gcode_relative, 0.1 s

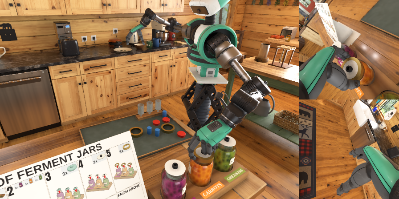R 432 -217 1272, 0 0 -100, 100 -7 0, 96, tips 15 -12 123, 21 106 124, 4 106 125, -13 107 122, -28 104 102. L 166 706 1079, -1 0 -100, -97 -25 1, 65, tips 19 -6 125, 23 -86 125, 6 -86 125, -10 -40 58, -21 -40 53. Base. Camera 371 1212 1547, -3 -89 -46, -100 3 1

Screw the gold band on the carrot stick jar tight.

T2 G91 G1 X0.5 Y0.2 Z0.0 A0.3 B0.3 C-10.7 S49.7
